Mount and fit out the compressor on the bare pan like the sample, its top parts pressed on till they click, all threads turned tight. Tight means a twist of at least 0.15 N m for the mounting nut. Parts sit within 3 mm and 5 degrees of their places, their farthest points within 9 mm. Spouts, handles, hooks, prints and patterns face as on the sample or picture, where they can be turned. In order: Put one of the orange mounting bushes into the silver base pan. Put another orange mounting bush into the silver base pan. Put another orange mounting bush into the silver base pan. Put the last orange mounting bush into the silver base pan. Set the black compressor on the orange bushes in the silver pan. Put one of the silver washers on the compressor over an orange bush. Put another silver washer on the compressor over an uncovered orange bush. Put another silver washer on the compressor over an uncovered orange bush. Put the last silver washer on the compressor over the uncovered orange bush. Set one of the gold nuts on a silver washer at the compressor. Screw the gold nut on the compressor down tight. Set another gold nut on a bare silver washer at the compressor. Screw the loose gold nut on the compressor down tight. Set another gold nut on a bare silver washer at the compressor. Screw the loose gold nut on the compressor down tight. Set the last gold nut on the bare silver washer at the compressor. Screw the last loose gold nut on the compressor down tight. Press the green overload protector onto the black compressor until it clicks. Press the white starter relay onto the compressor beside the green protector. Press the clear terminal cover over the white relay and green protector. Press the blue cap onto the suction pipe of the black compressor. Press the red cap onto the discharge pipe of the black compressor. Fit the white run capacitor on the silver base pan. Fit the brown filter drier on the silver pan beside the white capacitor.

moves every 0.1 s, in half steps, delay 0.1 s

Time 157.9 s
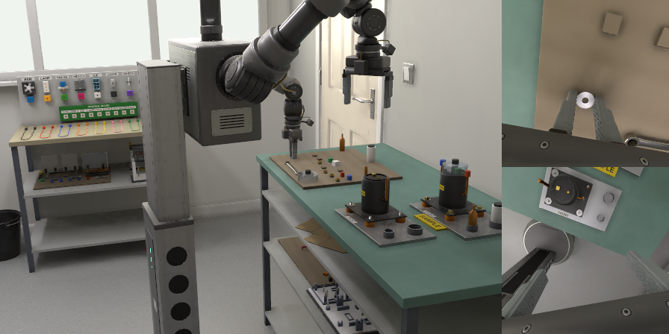C516 R578572637500600500576500435110e557486579 L543664845500600500523500403024e494561828

L500478500
L501456498
L508432486500496500500
L512420472500494500500
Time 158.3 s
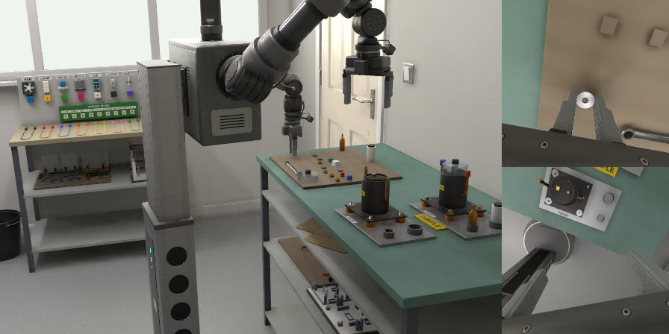C516 R578572637500600500576500435110e557486579 L543657844500600500524500403024e492557829

L518410462500492500500
L520408459499490502500e502450501
L522408459499490502500e509446495
L520410459499490502500e512438492
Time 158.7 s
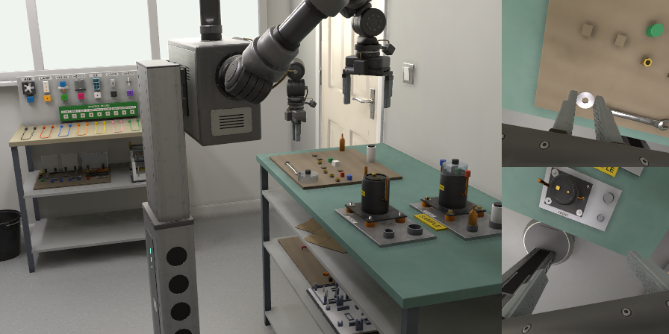C516 R578572637500600500576500435110e557486579 L547638836500600500530500405024e491547830

L518414458500490500500e508432491
L519414460500490500500e512434488
L515428465500492500500e512448488
L513446471499494502500e512460488
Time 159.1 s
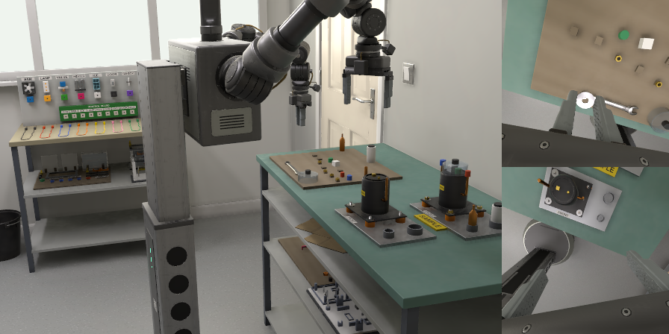C516 R578572637500600500576500435110e557486579 L550622829500600501536500407024e493535828

L507470483e508478492
Le503492497
hold
hold
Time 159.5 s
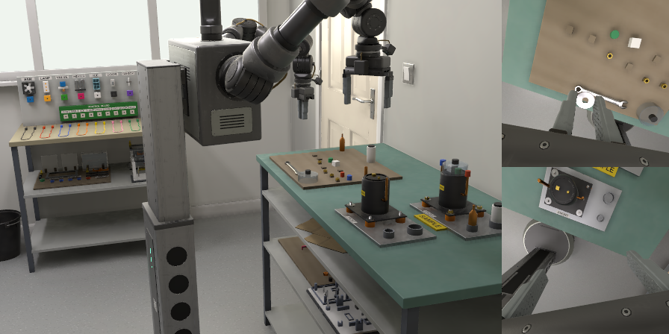C516 R578572637500600500576500435110e557486579 L551618827499600500538500407024e494532827

hold
B497500498
B487500492
B472500483
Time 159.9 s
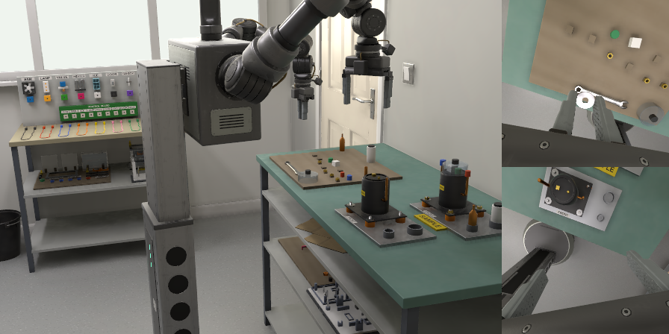C516 R577573636500600500576500435110e555486577 L551619826499600500537500407024e493532826

B458501474
R484494491 L490492493 B447502467
L491490492 B441502463
L498496495501500498500 B437502463
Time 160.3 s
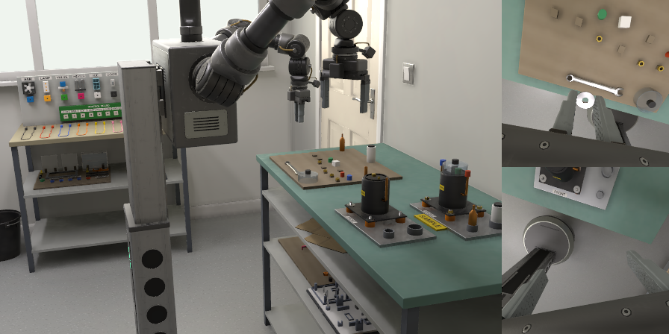C516 R553572619500600500570500428110e526486563 L544618810499600500529501404024e487532816

B439502464
B445502467
B455501473
B467501482
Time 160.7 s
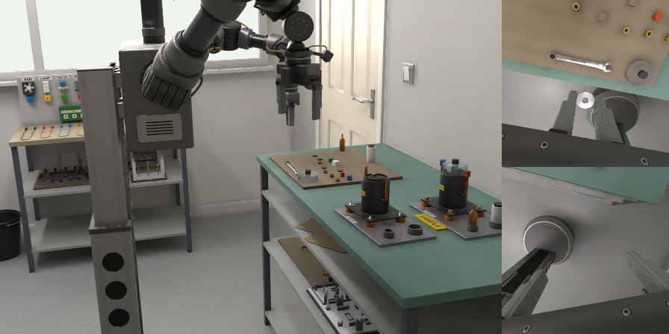C516 R524572603500600500563500422110e493486551 L535618795500600501519501402024e478532806

R507502503 L503502503 B481500490
B495500494
B504500489
B510500477
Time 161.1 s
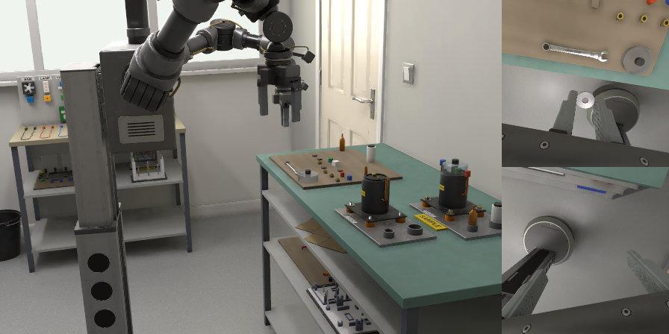C516 R519572600500600500560500420110e486486548 L534618791500600500516500401024e478532804

R503502497 L505502498 B514500464
B518500453
L499496491 B521499443
L502498494 B524499434
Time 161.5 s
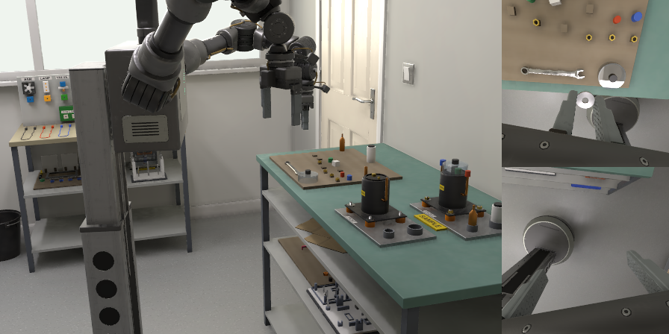C516 R517572587500600500550500413110e478486540 L557618775500600500504500400024e503532795

R503502499 B527498428
R503502499 B529498424
L501500498 B530498421
B530498420
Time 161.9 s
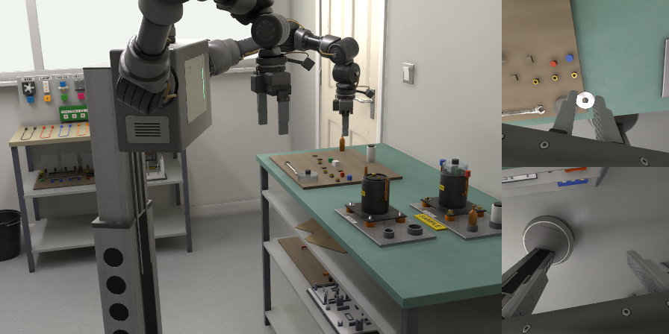C516 R511572567500600500530500404110e462486529 L590619741500600500482500402024e541532772

B529498420
B528498424
B527498429
B524498436
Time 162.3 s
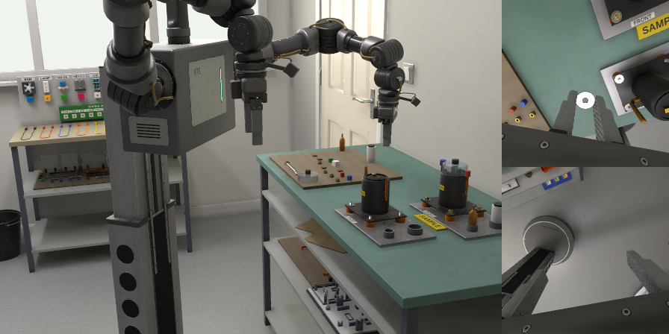C516 R498572548500600500507500400110e442486522 L615618700500600501460500408024e575532741

L499500502 B520499446
B517499456
L496498505 B513499468
R498498504 B508499479
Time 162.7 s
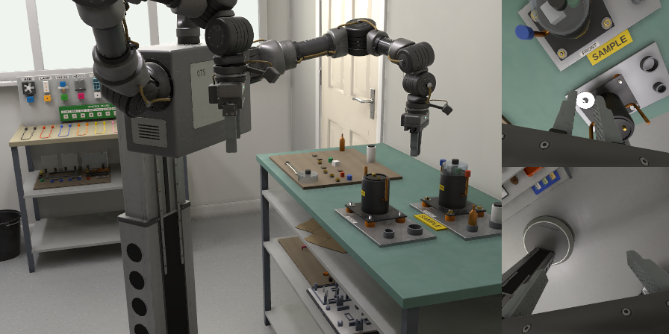C516 R489572537500600500494500400110e430486520 L626618672500600501448501414024e591532719

R500498504 L499500506 B503500492
R502498505
hold
hold
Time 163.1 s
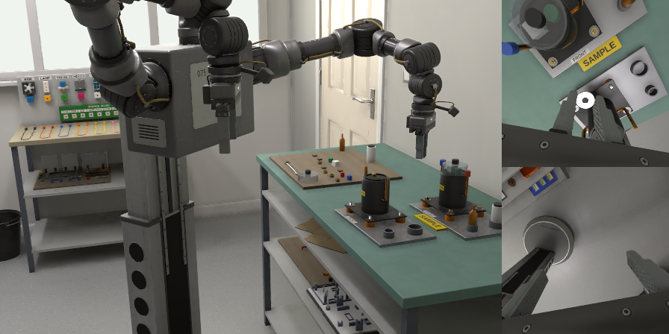C516 R489572537500600500492500400110e430486520 L627618670500600500447500415024e593532717

hold
hold
hold
hold
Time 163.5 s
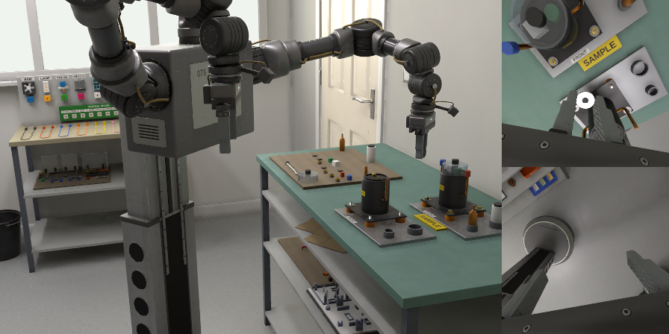C516 R489572536500600500492500400110e430486520 L627618670500600500447500415024e593532717

hold
L487510486500496500500
L475526467500490500500
L468552458500488500500
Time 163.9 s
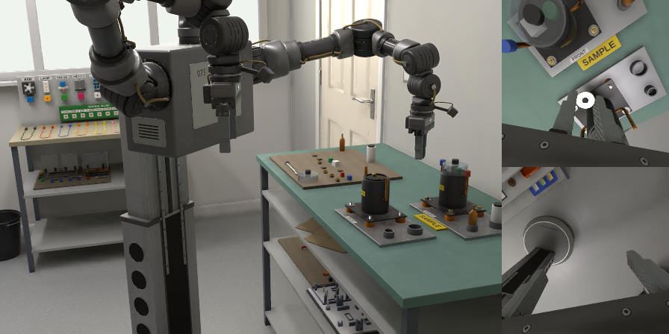C516 R489572537500600500492500400110e430486520 L624621667500600500450500414024e593533716

L472574460500488500500
L472590464499490502500
L472596464497490501500
L475592467498490499500e507552468
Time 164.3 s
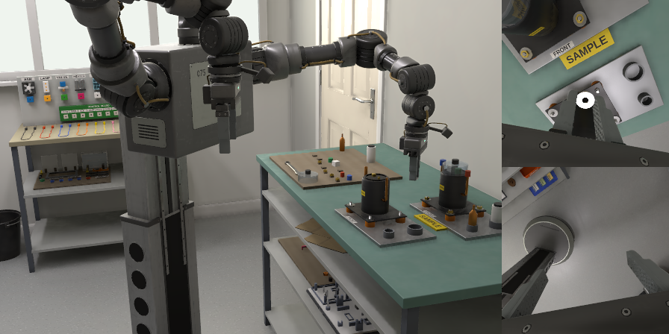C516 R489572537500600500492500400110e430486520 L619637659499600500456500410024e595544709

L476584470498490499500e505542467
L483566480e504536476
L489548489500496500500
L497526497
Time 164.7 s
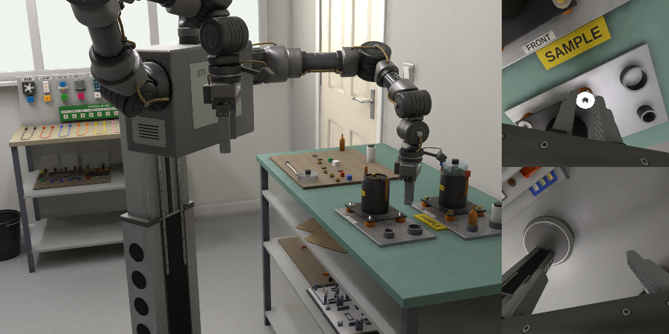C516 R489572537500600500492500400110e430486520 L615652655500600500461500408024e596551704

hold
hold
hold
hold
L498500499
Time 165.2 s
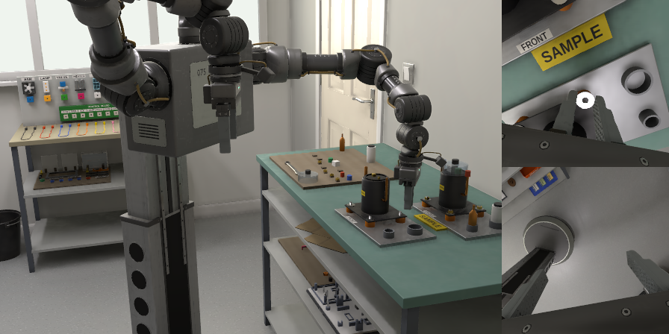C516 R489572537500600500492500400110e430486520 L615653655500600500461500408024e596552704

L493502501
L489504504
L489504506
L489502504
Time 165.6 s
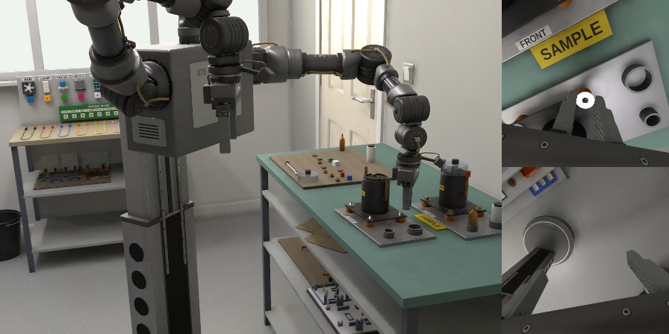C516 R489572537500600500492500400110e430486520 L613653655500600500461500408024e596553704

L489502504
L488502503
L489504504
L489504504
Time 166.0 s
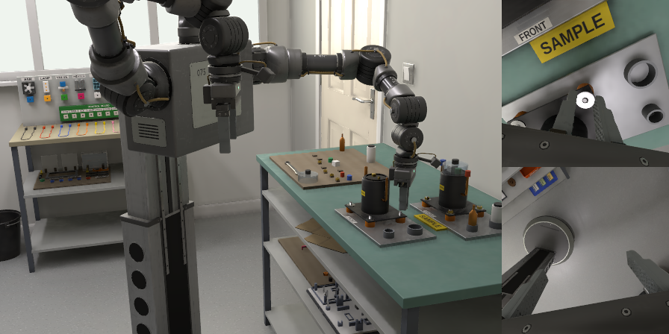C516 R489572537500600500492500400110e430486520 L611654656500600500461500408024e596553706

L490506502
L493508501
L497510501
L497510501
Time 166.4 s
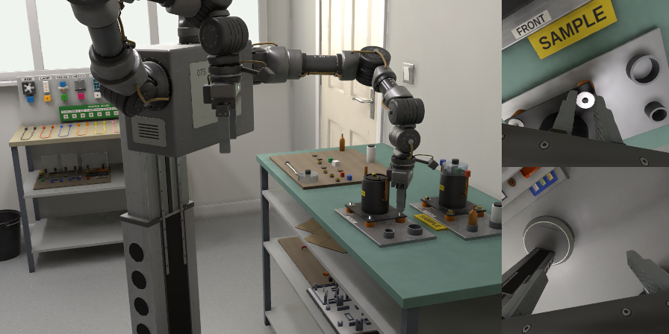C516 R489572537500600500492500400110e430486520 L610656657500600500461500408024e596554706

L500512500
L500512500
L500512500
L500512500
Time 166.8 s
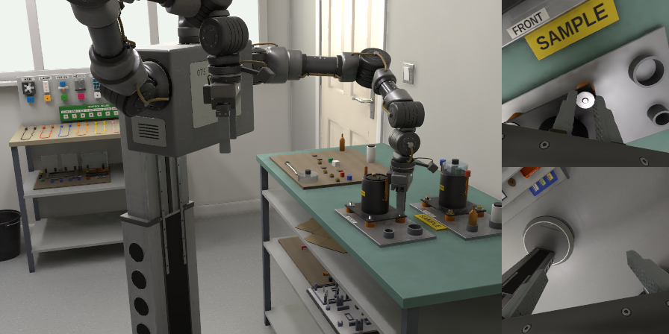C516 R489572537500600500492500400110e430486520 L610658657500600500461500408024e596556706

L500512500
L500510500
L500510500499500497500
L500500500500500500500
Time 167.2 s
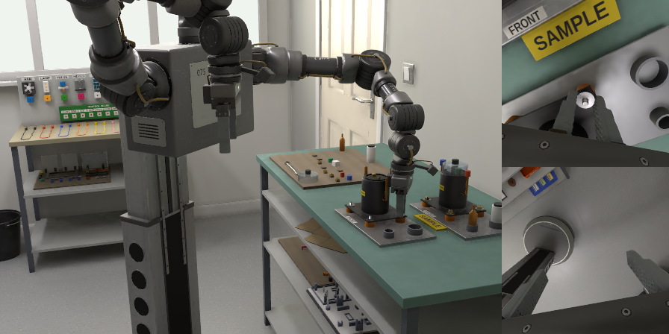C516 R489572537500600500492500400110e430486520 L610659656500600500461500408024e596557705

hold
hold
hold
hold
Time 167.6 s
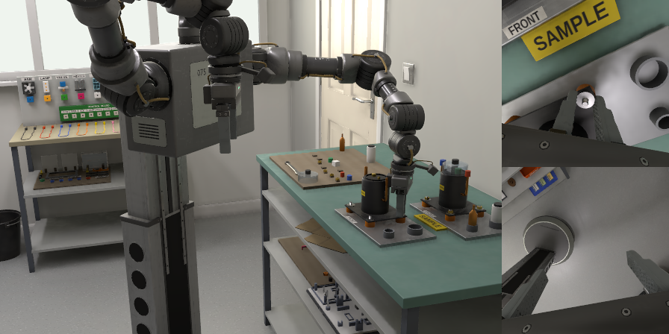C516 R489572537500600500492500400110e430486520 L610659656500600500461500408024e596557705

hold
L499500502500500500512
hold
hold
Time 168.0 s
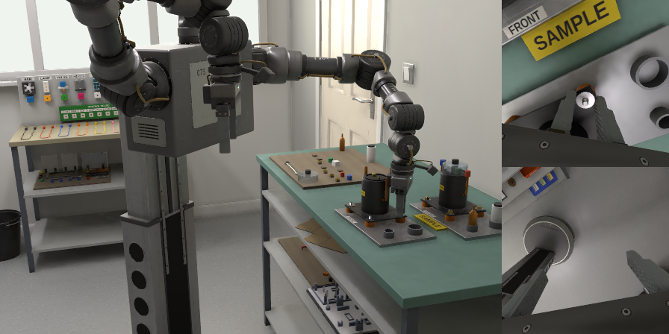C516 R489572537500600500492500400110e430486520 L610659657500600500461500408036e596557706

hold
L500492500
L500468500
L499438502500502500500
L498410506500506500500
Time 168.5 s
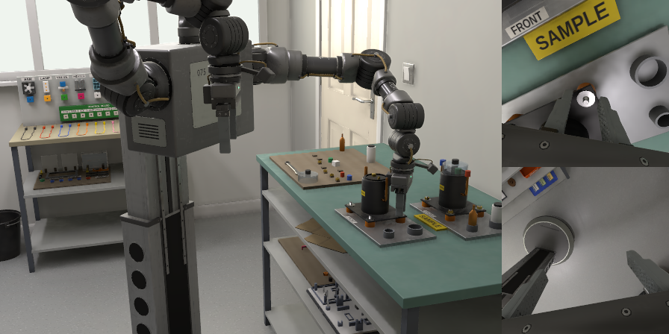C516 R489572537500600500492500400110e430486520 L610655657500600500461500408036e596553707

L498396514502512501490
L497388527503520503500e493428532
L495396537504526506500e490428535
L494422543505534509500e488434528
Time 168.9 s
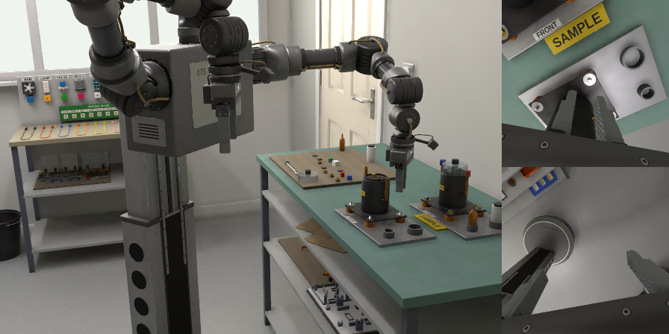C516 R489572537500600500492500400110e430486520 L609635660499600501452500412026e594540714

L495452548505536509500e489452521
L497474542506532507500
L497486533505524504500
L497494518503514503500
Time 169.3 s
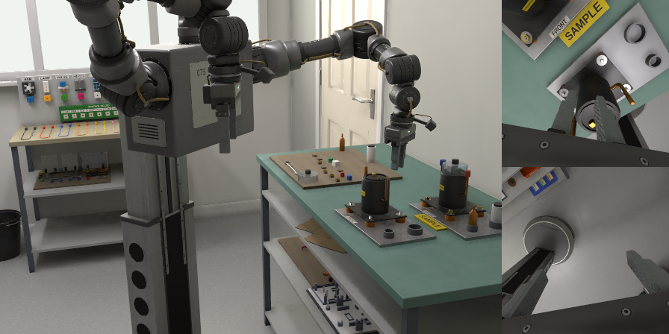C516 R489572537500600500492500400110e430486520 L608625669495600505433500425026e593533718

hold
L500500500
hold
hold
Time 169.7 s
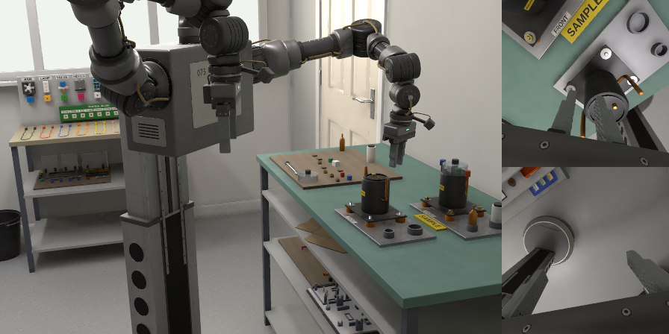C516 R489572537500600500492500400110e430486520 L608625670494600506430500428026e592533719

hold
B500500502
B502500509
B504500522
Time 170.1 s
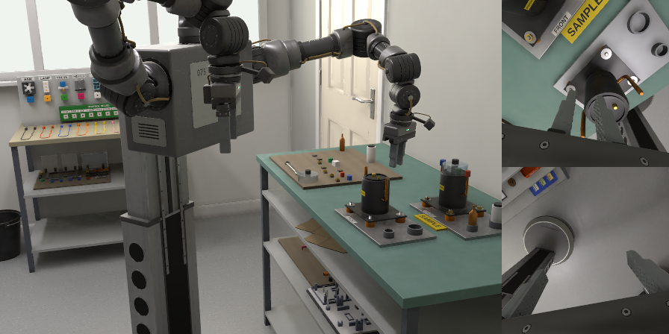C516 R490572537500600500493500400110e431486519 L608625672494600506431500428026e592533720

B507500538
R506500502 L503502503 B509500551
L504502506 B511501561
B513501569
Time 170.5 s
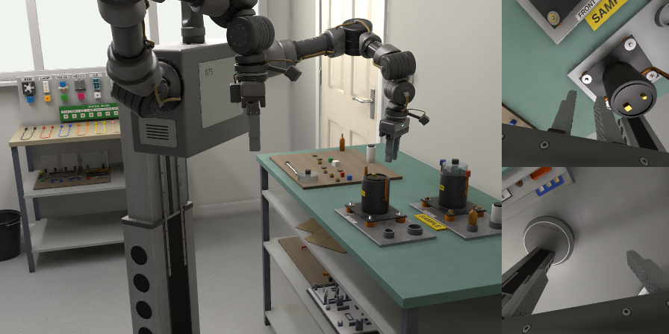C516 R509572541500600500507500400110e453486516 L607625691493600505442500419026e585533737

R501498503 B514501574
L497500501 B514501575
R500500500 B514501575
B514501572
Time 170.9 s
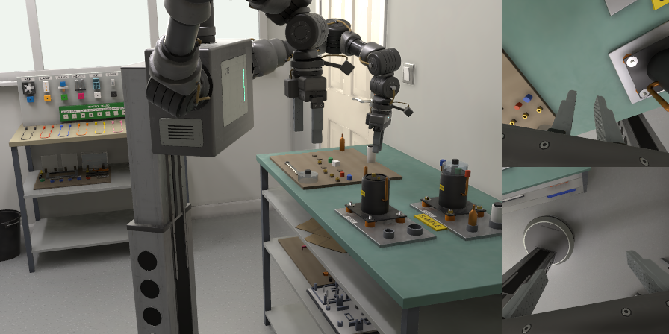C516 R537572554500600500529500404110e488486517 L600625722492600503461500408026e568533762

B512501565
B510501557
L499498497 B508501546
B506500532
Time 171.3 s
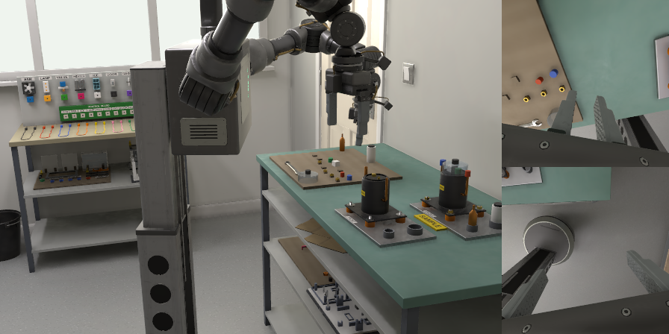C516 R557572569500600500544500410110e515486524 L591625745492600502477500403026e552533778

R495500496 B503500517
L502498496
R496500494
hold
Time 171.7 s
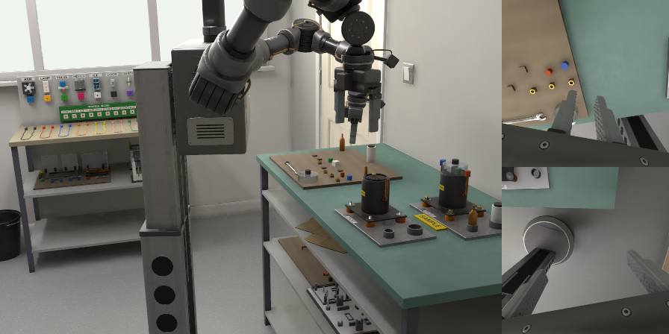C516 R560572571500600500547500412110e519486525 L589625748492600502480500402026e550533780

hold
L500500500
hold
hold
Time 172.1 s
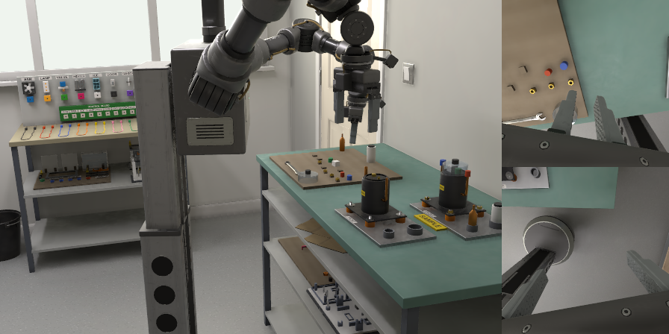C516 R559572571500600500547500412110e519486525 L589625748491600502480500402026e550533780

hold
L493520506501508503500
L485546515500518504500
L477578523501528507500
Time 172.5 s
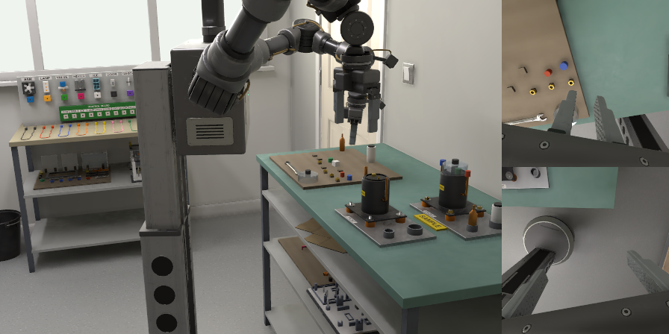C516 R559572571500600500547500412110e519486525 L587629749490599503474500403026e550535780

L473596528503534508500
L470604529503536508500
L474596526502532505500
L481578520503524503500
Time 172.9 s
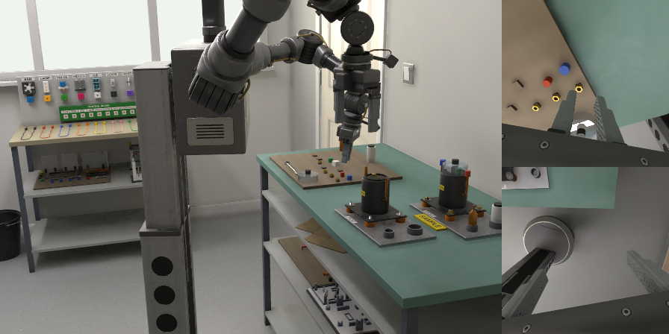C516 R559572571500600500547500412110e519486525 L583646754486599507455500411026e552543780

L486556512504516502500
L493530506502508501500e501524498
L497510501500504500500
L500500500
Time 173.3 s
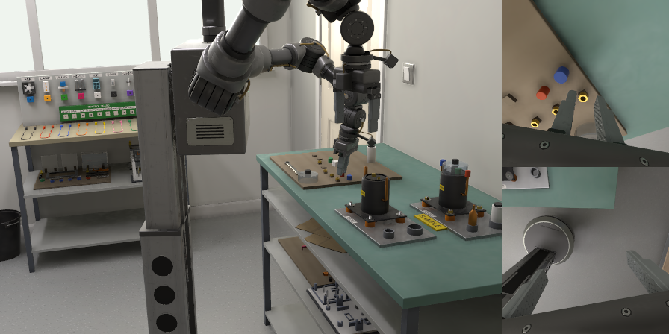C516 R559572571500600500547500412110e519486525 L580656756485598510446500416026e553551779

hold
hold
L497502501500506500500
L495506502500514500500
L493510506500520500500
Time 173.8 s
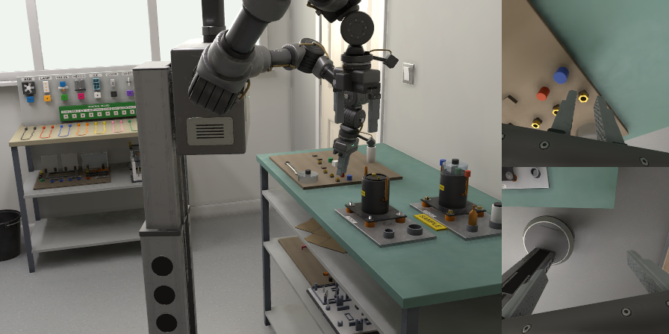C516 R559572571500600500547500412110e519486525 L580657756486598510442500418026e552551779

L491510505500522500500e496510505
L491512505500522500500e492518508
L492514503500520500500e493516506
L497518503500512500500e497516501
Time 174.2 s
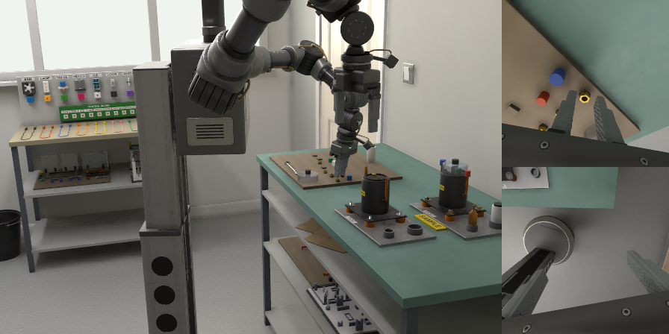C516 R559572571500600500547500412110e519486525 L578659757487598512431500428026e551554780

L500520500
hold
L500506500
L500500500
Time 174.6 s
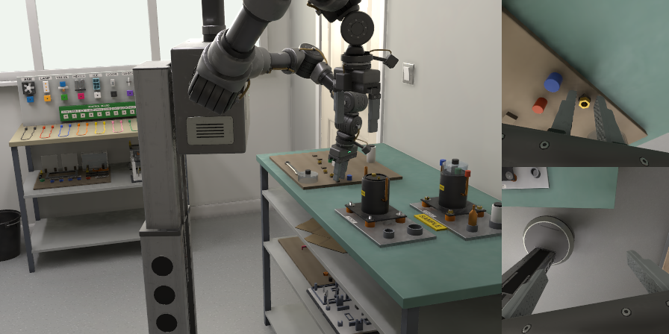C516 R559572571500600500547500412110e519486525 L578662757488598512429500429026e551556780

L498500499500500500484
hold
hold
hold
hold
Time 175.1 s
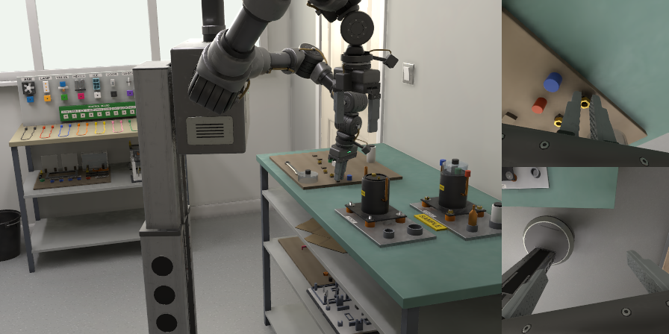C516 R559572571500600500547500412110e519486525 L578662757488598512429500429013e551556780

hold
L500500500500500500497
L500500500500500500497
L500500500500500500497
L500500500500500500506
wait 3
L502474496
L506450487500496500500
L516442452500488500500
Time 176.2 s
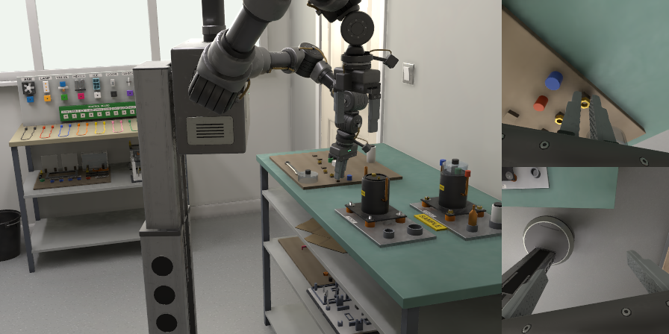C516 R559572571500600500547500412110e519486525 L579657756488598512430500429013e551553780

L527452418500478500500
L534458395500474500500e557478437
L538458390500472500500e558466425
L538458392500472500500e555466423
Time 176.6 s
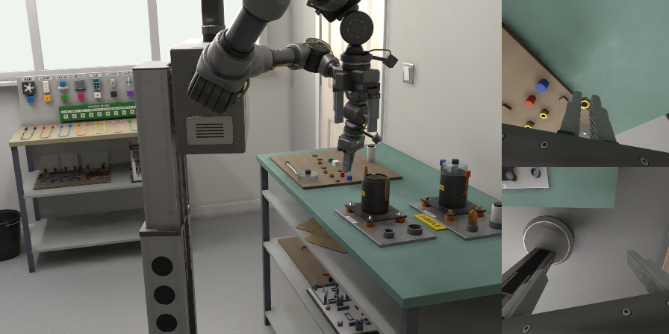C516 R559572571500600500547500412110e519486525 L585648738486599510443500418013e561548769

L535458393499470502500e550472419
L535458393499470502500e546466418
L535458393500472500500e541468415
L538460392500472500500e535476417
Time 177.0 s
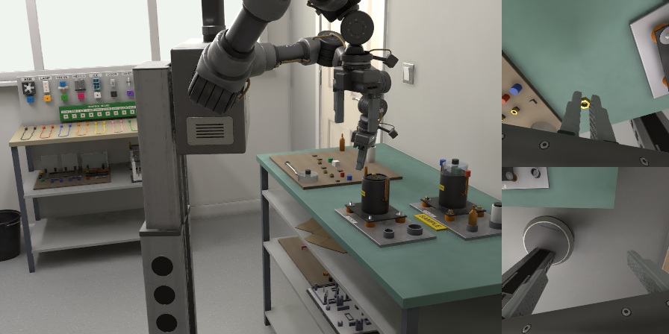C516 R559572571500600500547500412110e519486525 L592640716484598507460500408013e570542753

L539458388500470500500e531474413
L538456390500470500500e527468407
L536460391500472500500e522474403
L536464389498472499500e518486401
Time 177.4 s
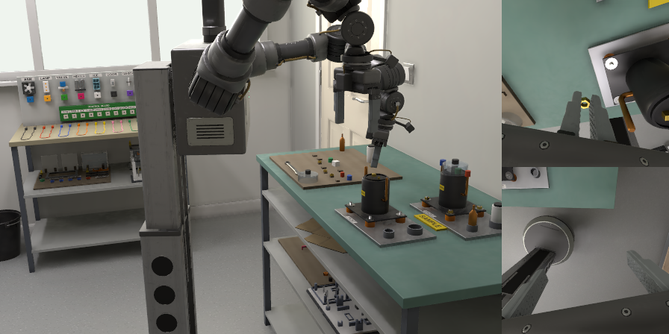C516 R559572571500600500547500412110e519486525 L600631694483598504480500402013e576536734

L536474389498470499500
L538484386499470497500
L537500388500470500500
L535526398500474500500
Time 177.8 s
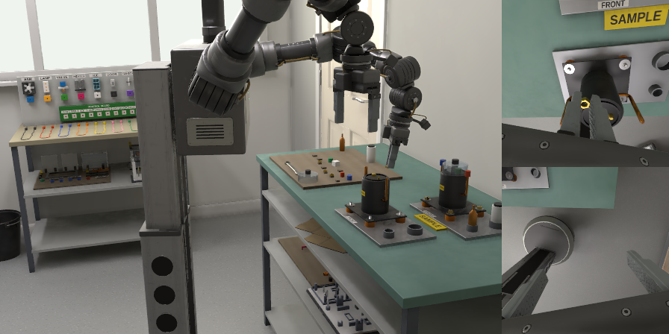C516 R559572571500600500547500412110e519486525 L607628672482598500501500400013e578538712

L530556415500476500500
L521584441501484498500
L513596464501490498500
L507586483
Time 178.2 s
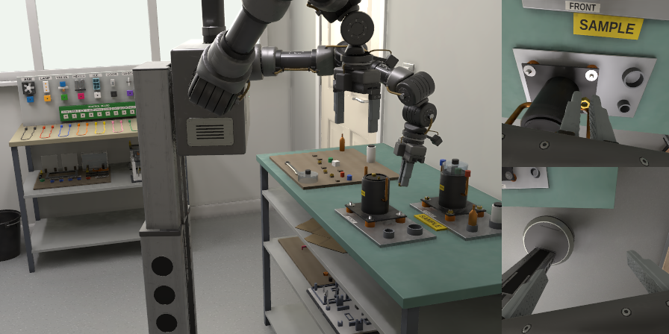C516 R559572570500600500547500412110e519486525 L612642658482598498513500401013e577552693

L504564495499498497500
L503534499
hold
L500500500500500500500
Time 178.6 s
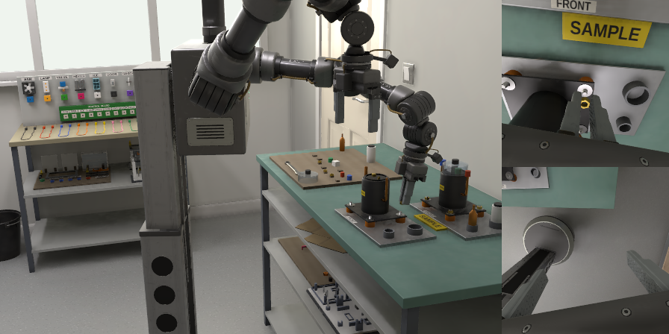C516 R559572571500600500547500412110e519486525 L612650657483599497514500401013e576558690

hold
hold
L499502502
L497506501
